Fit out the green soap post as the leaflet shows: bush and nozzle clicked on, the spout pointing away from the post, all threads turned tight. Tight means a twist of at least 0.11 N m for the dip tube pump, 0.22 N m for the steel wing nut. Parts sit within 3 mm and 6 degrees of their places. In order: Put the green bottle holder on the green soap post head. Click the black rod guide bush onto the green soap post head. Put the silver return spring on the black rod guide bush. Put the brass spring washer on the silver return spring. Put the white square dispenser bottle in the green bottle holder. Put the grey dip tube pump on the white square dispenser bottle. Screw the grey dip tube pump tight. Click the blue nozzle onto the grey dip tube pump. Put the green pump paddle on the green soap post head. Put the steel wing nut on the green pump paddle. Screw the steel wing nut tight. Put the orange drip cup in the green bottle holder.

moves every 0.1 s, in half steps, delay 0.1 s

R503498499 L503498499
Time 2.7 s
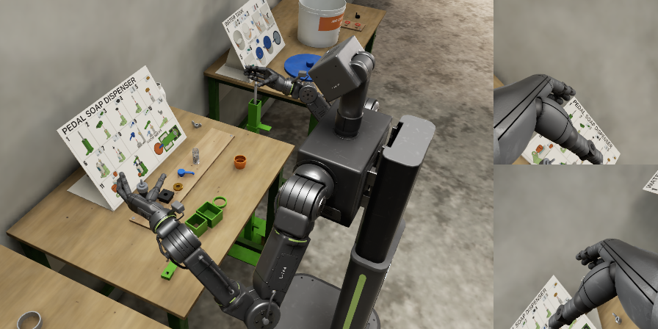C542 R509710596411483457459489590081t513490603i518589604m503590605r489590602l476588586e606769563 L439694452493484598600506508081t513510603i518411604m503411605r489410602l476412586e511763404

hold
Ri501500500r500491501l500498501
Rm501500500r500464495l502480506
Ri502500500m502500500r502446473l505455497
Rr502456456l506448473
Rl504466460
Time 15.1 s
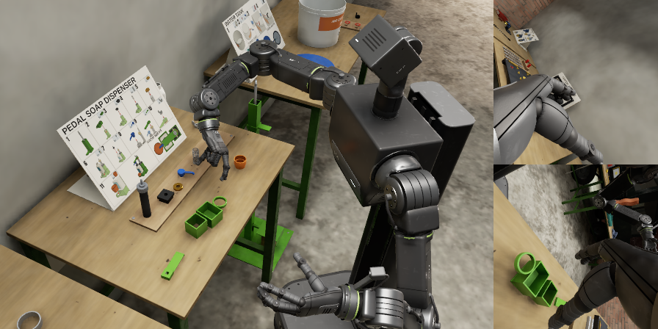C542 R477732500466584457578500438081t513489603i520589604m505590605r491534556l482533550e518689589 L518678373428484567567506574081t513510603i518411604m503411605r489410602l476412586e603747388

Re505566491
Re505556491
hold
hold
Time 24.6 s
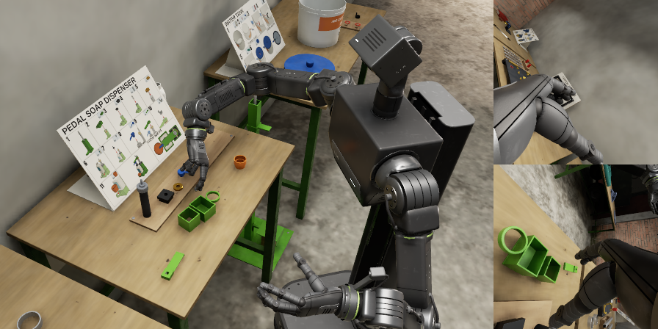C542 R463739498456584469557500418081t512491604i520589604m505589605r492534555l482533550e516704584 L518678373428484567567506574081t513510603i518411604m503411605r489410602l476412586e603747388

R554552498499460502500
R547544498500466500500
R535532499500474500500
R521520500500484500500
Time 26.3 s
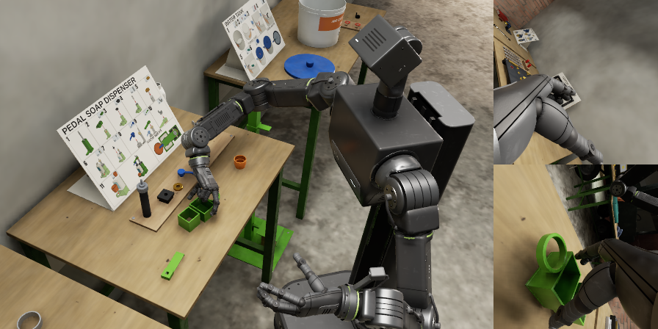C542 R470761491466584457578500438081t512491603i520589604m505589605r492534555l482533550e515715576 L518678373428484567567506574081t513510603i518411604m503411605r489410602l476412586e603747388

hold
hold
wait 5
Rt500508501i500495501m500496500
hold
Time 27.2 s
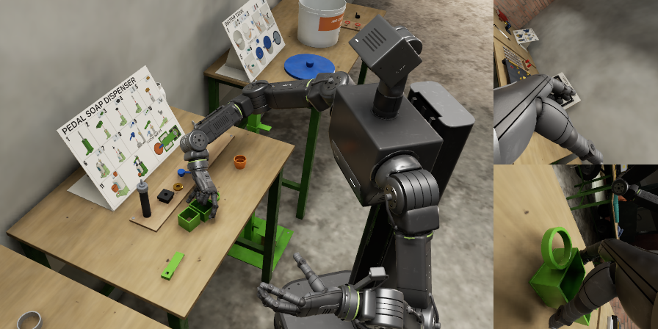C542 R469763490466584457578500438081t512491604i520588605m505589605r492534555l482533550e514716575 L518678373428484567567506574081t513510603i518411604m503411605r489410602l476412586e603747388

Rt500507501i500494501m500496500
Rt500505500i500495500m500496500
Rt500504500m500495500
Rt500504500i500497500
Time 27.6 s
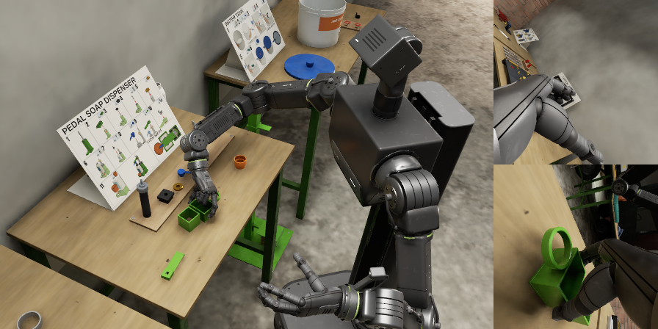C542 R469763490466584457578500438069t513500605i520580606m505583605r492534555l482533550e514716575 L518678373428484567567506574081t513510603i518411604m503411605r489410602l476412586e603747388

Rt500504500i500496500m500495500
Rt500505500m500495500
Rt500499500i500497500m500495500
Rt500499500i500501500m500495500
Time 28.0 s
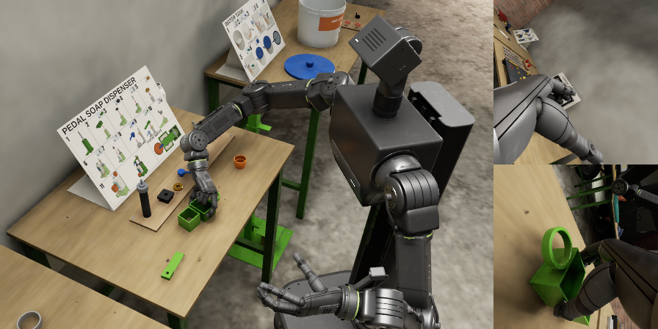C542 R469763491466584457578500438062t513502605i520577606m505577605r492534555l482533550e514716575 L518678373428484567567506574081t513510603i518411604m503411605r489410602l476412586e603747388

Rt500508500i500497500m500497500
Rt501527497i499489500m500490498r500500498l500500498
Rt503542491i499480499m500482497l501500498
Rt504545488i499478498m499479495r500500497
R502488501t504545487i499476497m499477495l501501498e495490502
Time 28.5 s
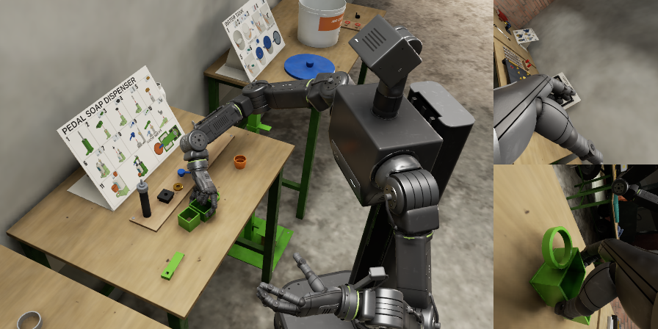C542 R469763491466584457578500438058t513505604i520576605m505576605r492534554l482533548e514716575 L518678373428484567567506574081t513510603i518411604m503411605r489410602l476412586e603747388

R502470501r500500498
R502446501500504500500r500500498l500500498
R503424499500512500500r500500498l500500498
R496412507499522502500
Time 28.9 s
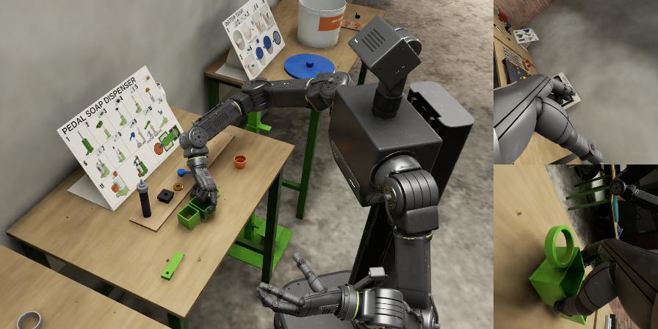C542 R469758491466584458578500437058t515505605i520576605m505575605r492534551l482533546e514714575 L518678373428484567567506574081t513510603i518411604m503411605r489410602l476412586e603747388

R483404523497534501500t501544487r500500498l500500498
R465408538498540499500
R451418551498542499500
R448434551500538500500r500501498l500501499
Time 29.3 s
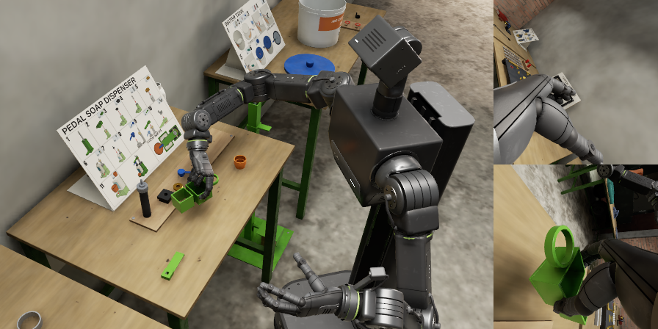C542 R465744494459584465565500424058t514505605i520576605m505575605r492534549l482533544e515708580 L518678373428484567567506574081t513510603i518411604m503411605r489410602l476412586e603747388

R457452545500530500500e505470519
R472468530499520502500
hold
hold
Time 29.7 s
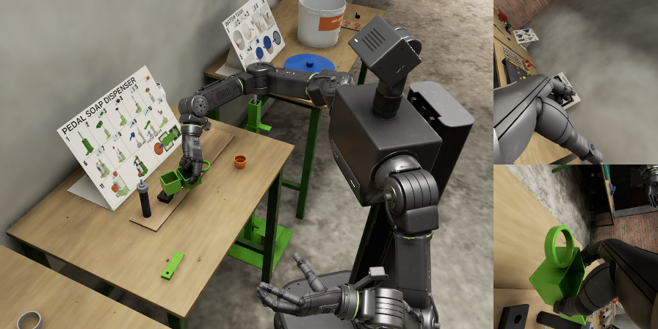C542 R458737501454584472551500414058t514505605i520576605m505575605r492535547l482534543e516704584 L518678373428484567567506574081t513510603i518411604m503411605r489410602l476412586e603747388

Rt500544487m500477495r499501499l500501499
hold
hold
hold
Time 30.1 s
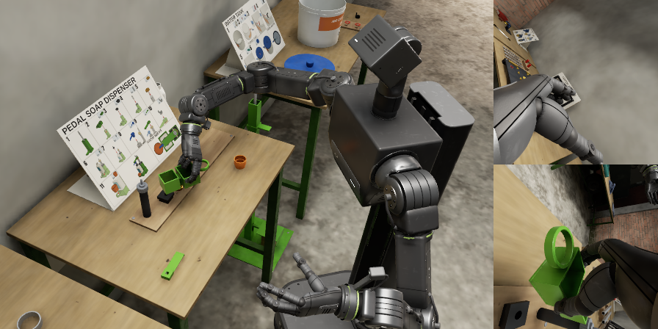C542 R457737502453584472550500414058t513506605i520576605m506576605r491536547l482535542e516703584 L518678373428484567567506574081t513510603i518411604m503411605r489410602l476412586e603747388

hold
R504496500
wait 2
B498499496
B492498484
R505494503 B483496467
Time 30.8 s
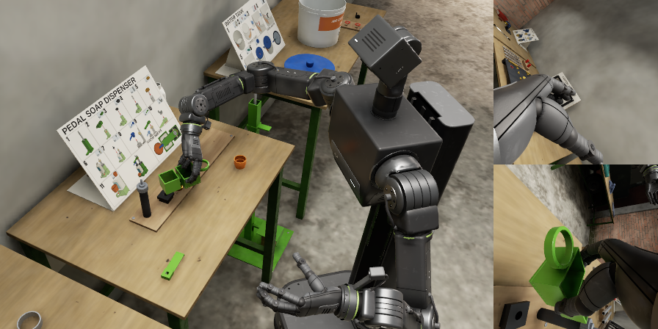C542 R457737502453584473550500413058t513506605i521576605m506576605r491536547l482535542e517703585 L517678373428484567567506574081t513510603i518411604m503411605r489410602l476412586e603747388

B474493451
B468492440
B465492434
B465492433
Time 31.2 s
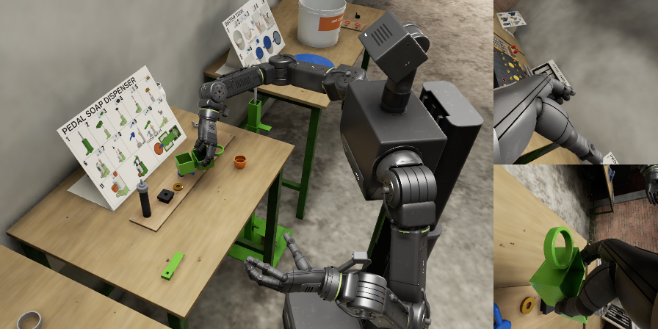C542 R470737525450584479538500408058t512506605i521576605m506576605r491536547l482535542e540703600 L512678390437484576577506564081t513510603i518411604m503411605r489410602l476412586e599747393

B468492439
B474493450
B482495464
B491498481
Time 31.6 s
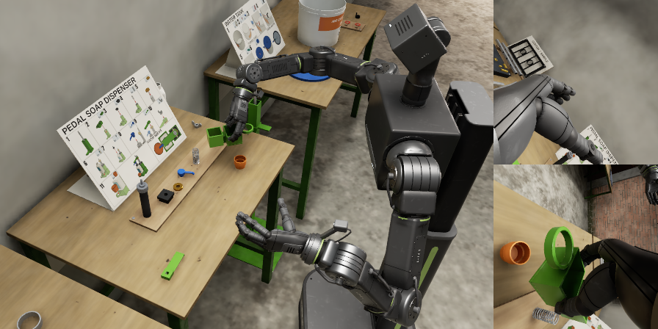C542 R492737555447584488521500402058t512506605i521575605m506576605r491536547l482535542e573703615 L510678414452484586587506549081t513510603i518411604m503411605r489410602l476412586e595747401

B498497489
Rt503544487r500501500 B501492481
B502485464
B503479448
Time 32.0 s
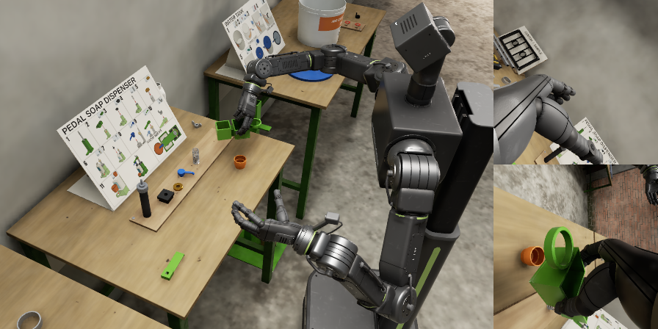C542 R497737562446584492516500401058t512506605i521575605m506576605r491536547l482535542e582703619 L506679420457484589589506544081t513510603i518411604m503411605r489410602l476412586e592747404

B503474438
B503472433
B503473435
B502476441
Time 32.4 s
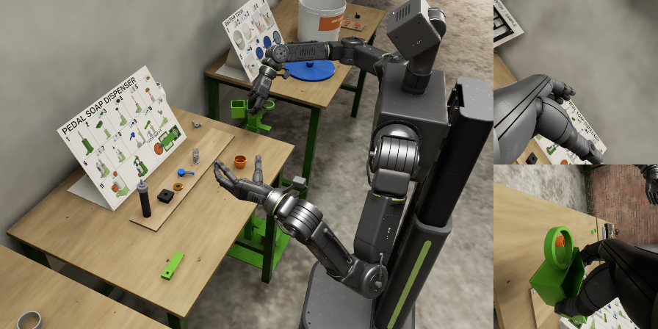C542 R511737595446584501498500400058t513505605i521575605m506576605r491536547l482535542e605703635 L496678454473484595596506528081t513510603i518411604m503411605r489410602l476412586e577747422

B502481453
B502488469
B501495486
hold
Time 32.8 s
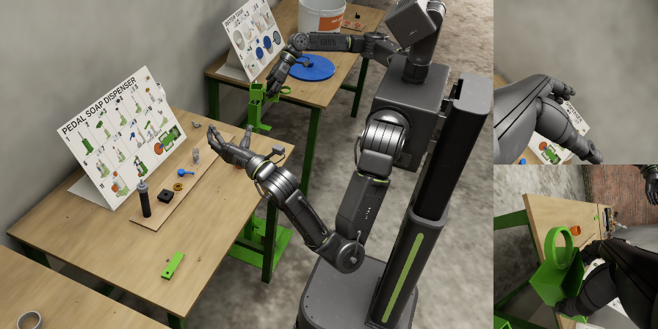C542 R526737618446584508485499401058t513505605i521575605m506576605r491536547l482535542e625703645 L492678480486484598599506515081t513510603i518411604m503411605r489410602l476412586e567747438

hold
hold
Rt504544487
hold
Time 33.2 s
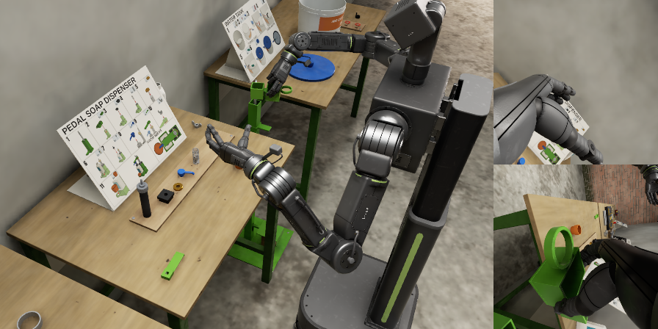C542 R527737619446584509484500401058t513505605i521575605m506576605r491536547l482535542e626703645 L491678481487484598599506514081t513510603i518411604m503411605r489410602l476412586e567747438

hold
hold
hold
R504478497502504501500
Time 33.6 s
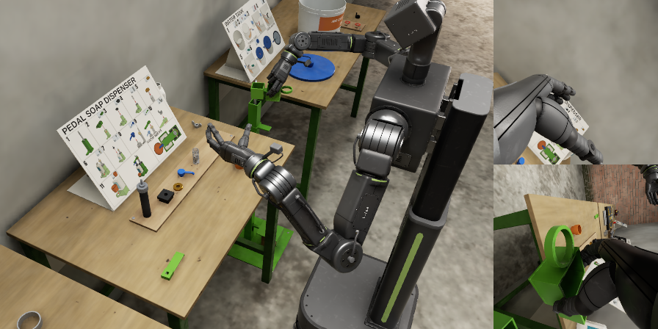C542 R527737619446584509484500401058t515505605i521575605m506575605r491536547l482535542e626703645 L491678482487484598599506514081t513510603i518411604m503411605r489410602l476412586e567747438

R503456499501508503500
R503424504501514503500
R501402514503520504500
R497406542502526505500t500544487
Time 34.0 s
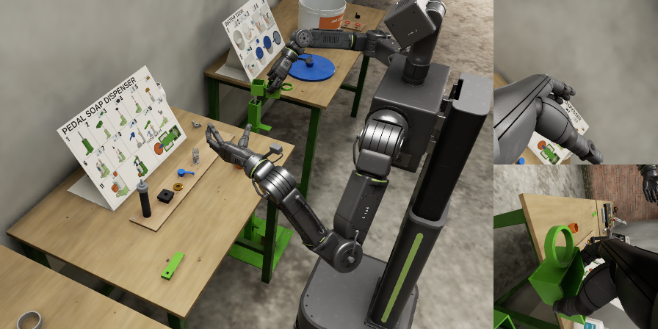C542 R527732619446583511480500402058t515505605i521575605m506575605r491536547l482535542e626701646 L491678482487484598599506514081t513510603i518411604m503411605r489410602l476412586e567747438

R492430571503530506500
R492484580503532506500
R495532571503528506500
R500566546501520507500
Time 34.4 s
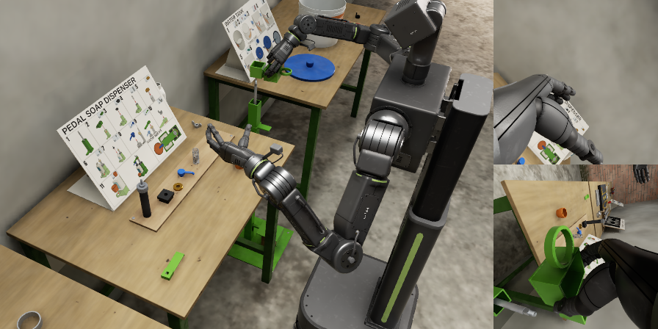C542 R526720627446582519467501406058t514505605i521575605m506575605r491536547l482535542e628697647 L491678481487484598599506514081t513510603i518411604m503411605r489410602l476412586e567747438

R503580523500512509500e524522497
R508582507499506511500e523524497
R509582500499502511500e516526495
R510582499497500510500e517530494
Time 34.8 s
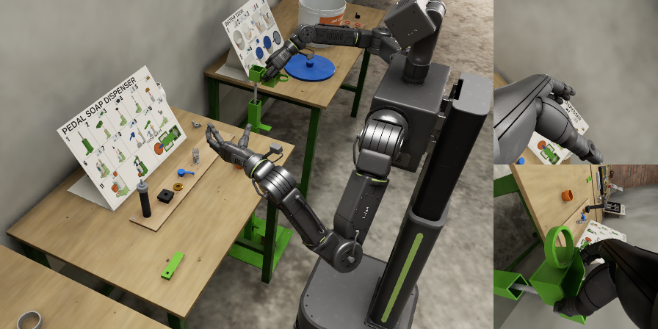C542 R526730635446580525457499410058t514505605i521575605m506575605r491536547l482535542e632700646 L491678482487484598599506514081t513510603i518411604m503411605r489410602l476412586e567747438

R509580500497500510500e511532492
R509580500497500510500e509532491
R510576499498500508500
R510566499498500508500
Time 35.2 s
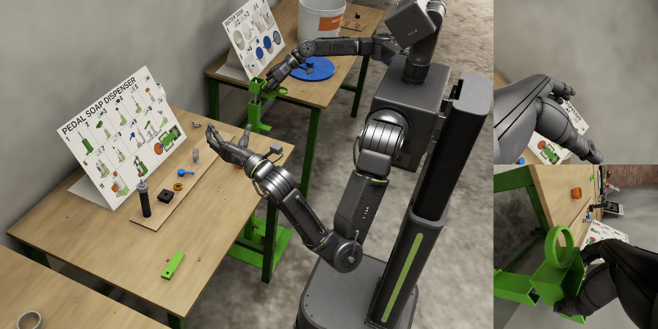C542 R526746635441577524457495410058t514505605i521575605m506575605r491536547l482535542e634705645 L491678482487484598599506514081t513510603i518411604m503411605r489410602l476412586e567747438

R508550498
R505530498500500504500
hold
hold
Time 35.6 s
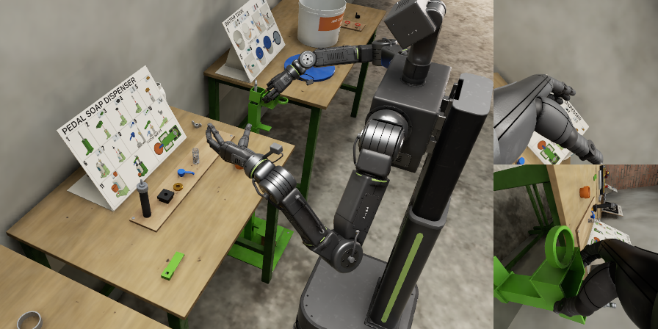C542 R527756635438575523457492410058t514505605i521575605m506575605r491536547l482535542e635710644 L491678482487484598599506514081t513510603i518411604m503411605r489410602l476412586e567747438

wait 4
R503494499
hold
hold
R504498497501500503500t500544487
R502504497
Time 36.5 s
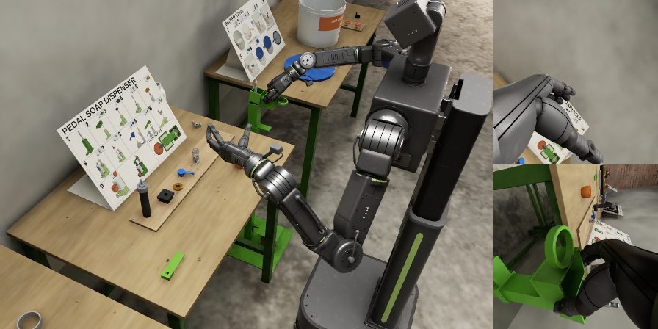C542 R527756636438575523457492410058t514505605i521575605m506575605r491536547l482535542e635710644 L491678482487484598599506514081t513510603i518411604m503411605r489410602l476412586e567747438

R502508497
R501506498502500501500
R499502497
R497500496
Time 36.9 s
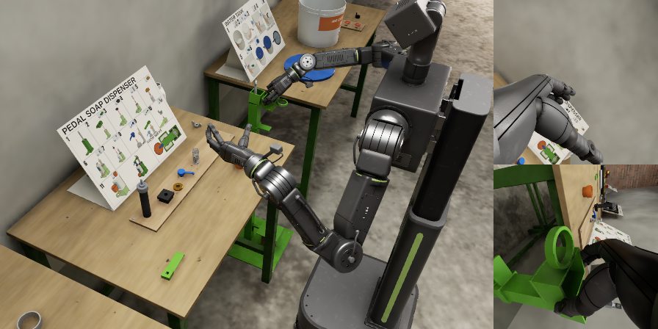C542 R527758635437574523457492410058t513505605i521575605m506575605r491536547l482535542e635711643 L491678482487484598599506514081t513510603i518411604m503411605r489410602l476412586e567747438

R496498495
R496498495
R496498495
R497498496
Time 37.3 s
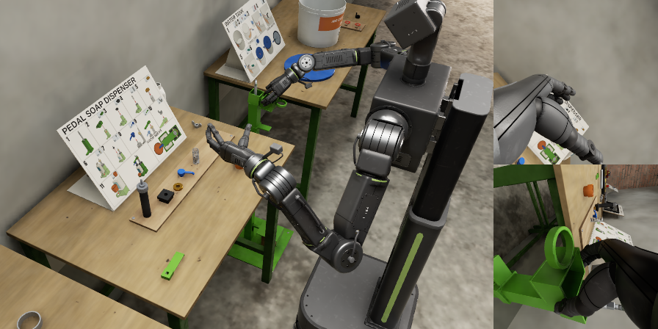C542 R526759635438574524457493410058t513505605i521575605m506575605r491536547l482535542e634711643 L491678482487484598599506514081t513510603i518411604m503411605r489410602l476412586e567747438

R497498496501500498500
R497498496503500495500
R497498496504500489500
R497498496505500487500
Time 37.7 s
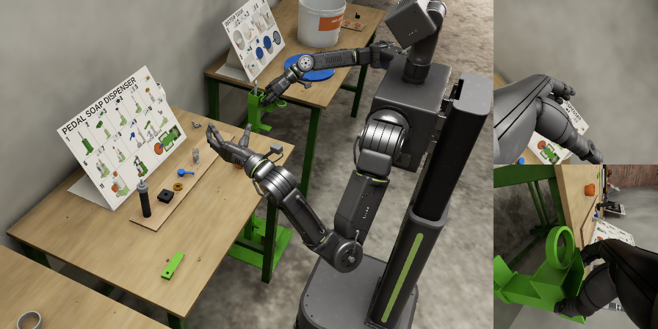C542 R525759635439575525457494410058t513505605i521575605m506575605r491536547l482535542e633711643 L492678482487484598599506514081t513510603i518411604m503411605r489410602l476412586e567747438

R499500497506500485500
R501500498504500489500
R503500499504500493500
R504498497502500497500
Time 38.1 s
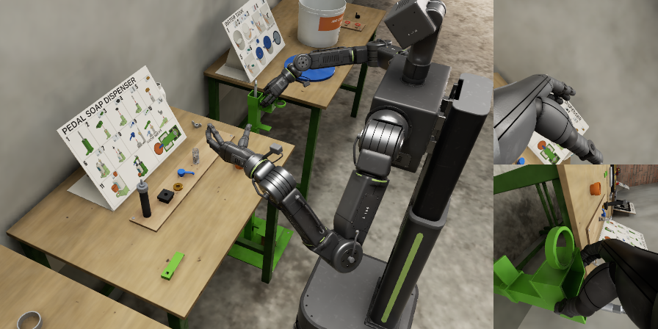C542 R525760635445579527456500410058t513505605i521575605m506575605r491536547l482535542e630710643 L491678482487484598599506514081t513510603i518411604m503411605r489410602l476412586e567747438

R504496497
hold
hold
R501510498
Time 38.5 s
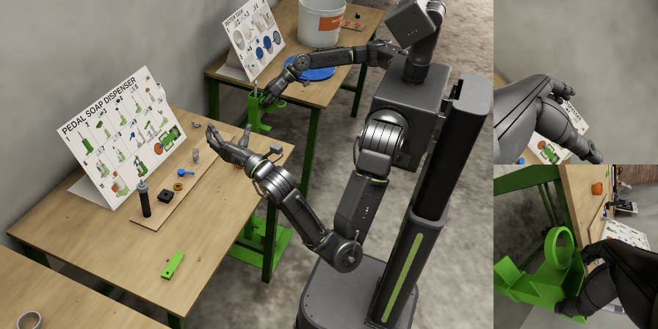C542 R525760635446580527456501410058t513505605i521575605m506575605r491536547l482535542e630710643 L491678482487484598599506514081t513510603i518411604m503411605r489410602l476412586e567747438

R503528499
R504546497
R503554499
R502558497t503544487
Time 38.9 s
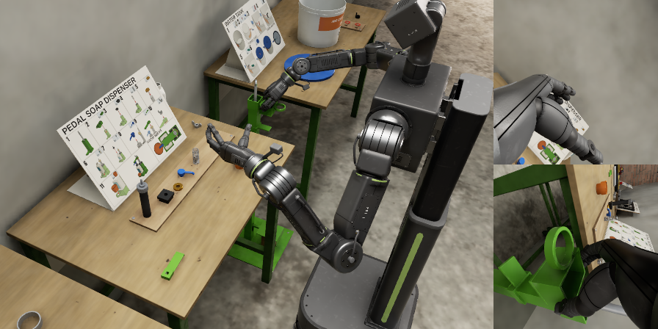C542 R525766635446580527456501410058t513505605i521575605m506575605r491536547l482535542e629712643 L491678482487484598599506514081t513510603i518411604m503411605r489410602l476412586e567747438

R504560497
R504560497e489526487
R504560497e484526487
R503554499
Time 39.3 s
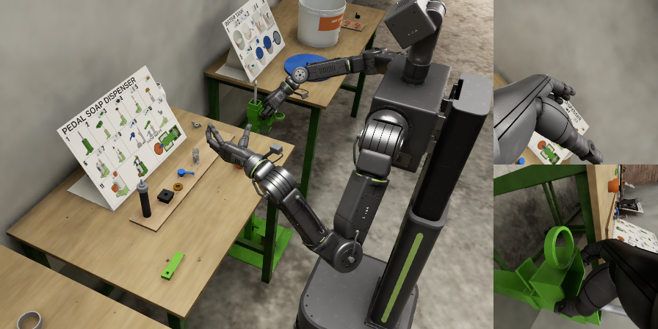C542 R525776635446580527456501410058t513505605i521575605m506575605r491536547l482535542e628717640 L491678482487484598599506514081t513510603i518411604m503411605r489410602l476412586e567747438

R503546499
R503534499
R504522497
hold
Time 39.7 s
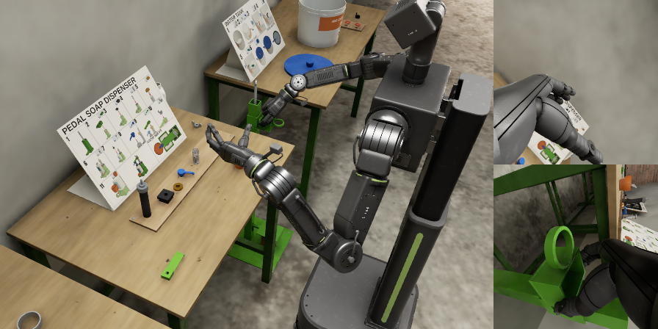C542 R525784635446580527456501410058t513505605i521575605m506575605r491536547l482535542e626721638 L491678482487484598599506514081t513510603i518411604m503411605r489410602l476412586e567747438

hold
hold
hold
R503498499
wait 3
R501494498
R499492497500502500500
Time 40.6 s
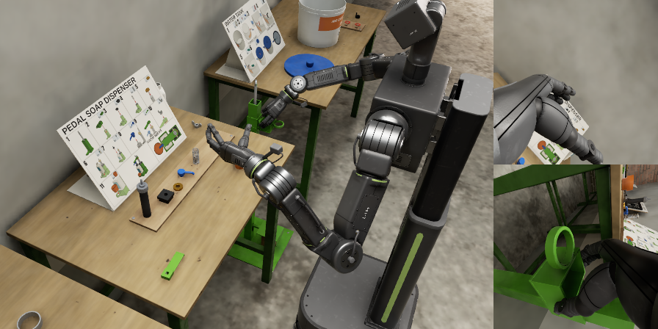C542 R525785635446580527456501410058t513505605i520575605m506575605r491536547l482535542e626722638 L491678481487484598599506514081t513510603i518411604m503411605r489410602l476412586e567747438

R501492498500498500500
R503494499499496502500
R502496497499502502500
R501498494500510500500
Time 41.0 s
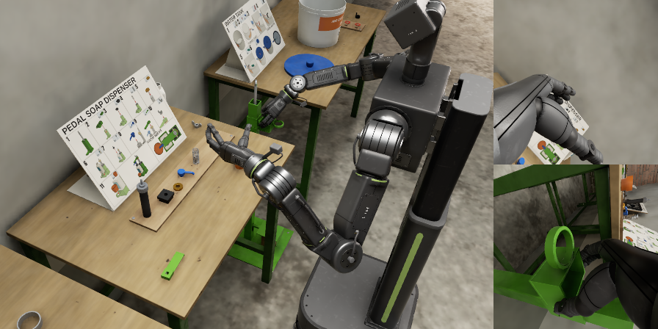C542 R525785635446580526457501410058t513505605i521575605m506575605r491536547l482535542e626722638 L491678482487484598599506514081t513510603i518411604m503411605r489410602l476412586e567747438

R501498494500508500500
R501498498500500500500
R503498499
hold
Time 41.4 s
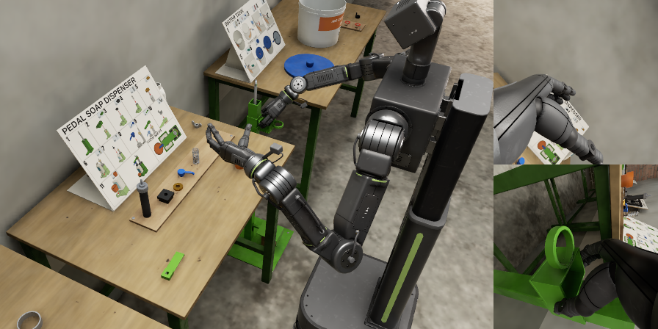C542 R525785634447580528454500411058t513505605i521575605m506575605r491536547l482535542e626722638 L491678482487484598599506514081t513510603i518411604m503411605r489410602l476412586e567747438

hold
hold
hold
R503500499
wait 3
R500502500t501524497i499488500m499488499
Rt501500500i501500500m500499500
Rt500499500i500501500m500501500
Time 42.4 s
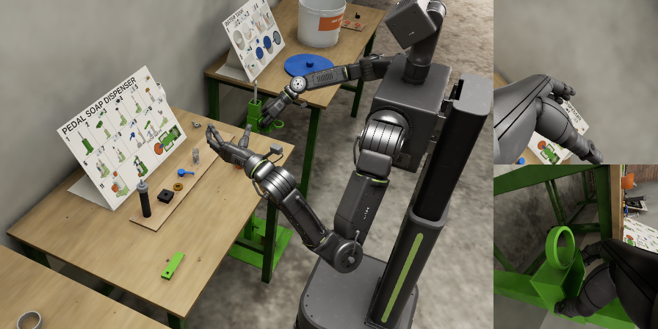C542 R525785634447580527455500411058t513504605i520575605m506575605r491536547l482535542e625722637 L491678481487484598599506514081t513510603i518411604m503411605r489410602l476412586e567747438

Rt500499500i500502500m500502500
Rt500499500i500502500m500502500
Rt500498500i500502500m500502500
Rt500492499i500507500m500508500r500499503l500499503
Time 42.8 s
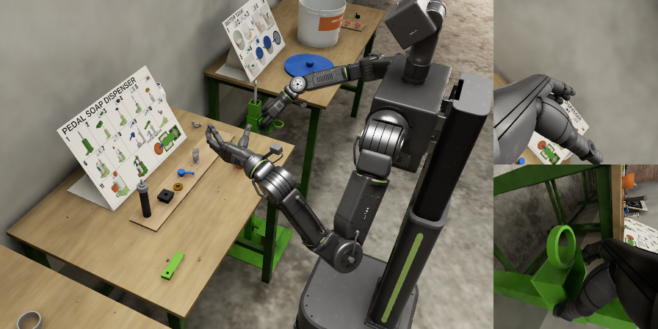C542 R525786635447580527455500411064t513502604i520578605m506578605r491536547l482535542e625722637 L491678481487484598599506514081t513510603i518411604m503411605r489410602l476412586e567747438

Rt500489499i500509500m500511500l500499502
Rt500489499r500498506l501498505
Rt500494499i499505499r500500503l500499502
Rr500500503l501498503
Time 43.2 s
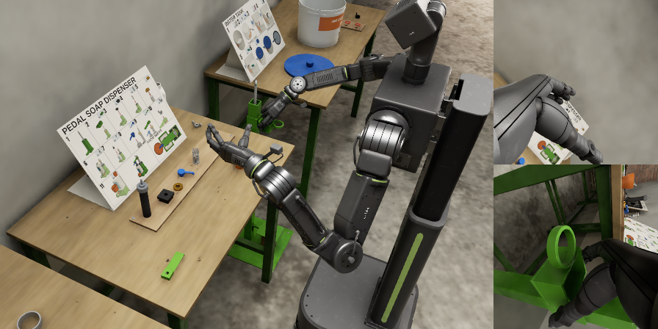C542 R525786635447580527455500411081t513490603i520588605m506589606r491535551l482534546e625722637 L491678481487484598599506514081t513510603i518411604m503411605r489410602l476412586e567747438

Ri500501500r500500502l501499502
R507490495t500501501m499500500l501499502
R517474491r500500502
R528454483l500500501
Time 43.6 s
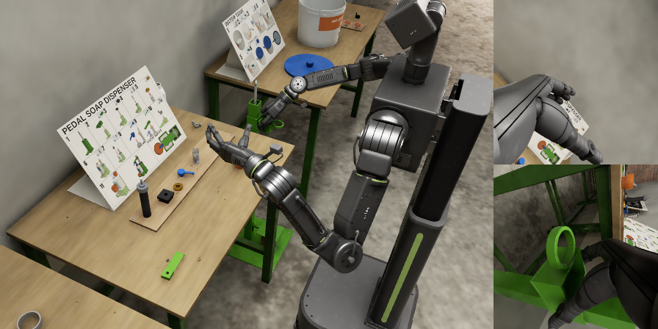C542 R525786634447580527455500411081t513490603i520589604m506589605r491535554l482532548e625722637 L491678481487484598599506514081t513510603i518411604m503411605r489410602l476412586e567747438

R536438477r500500501
R536434468496504500500r500499501
R530438462490510501500l500501501e534458521
R521444454481518501500
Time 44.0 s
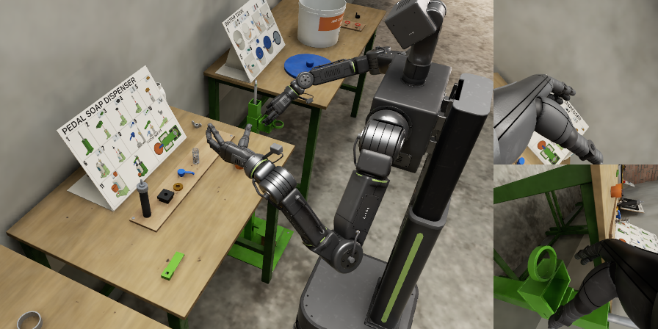C542 R530776630447580527454500411081t513490603i520589604m505589605r491534555l482532549e632716641 L492678481487484598599506514081t513510603i518411604m503411605r489410602l476412586e567747438

R513446443474528502500
R509442434470534501500
R506440428467536502500
R501436428464536503500
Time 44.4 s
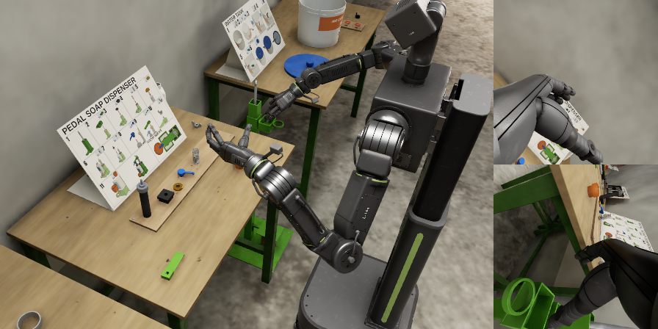C542 R532767621450583525441488420081t513490603i520589604m505589605r491534555l482533550e636711643 L491678481487484598599506514081t513510603i518411604m503411605r489410602l476412586e567747438

R494438428464536503500
R485436432464538503500
R477438439465538506500
R468436446464538507500
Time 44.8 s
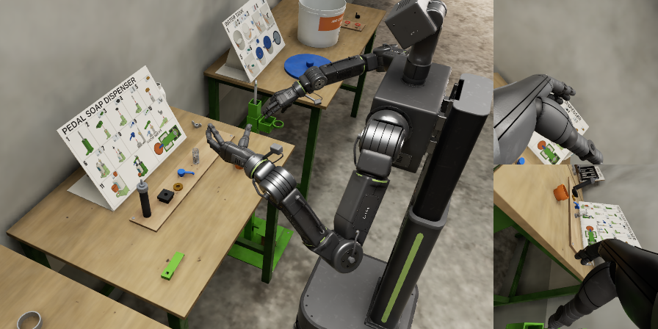C542 R531757610454587518426473438081t513490603i520589604m505589605r491534555l482533550e637714642 L491678481487484598599506514081t513510603i518411604m503411605r489410602l476412586e567747438

R458438452466538508500
R451440457466538508500
R445444463465538510500
R440450469466538511500
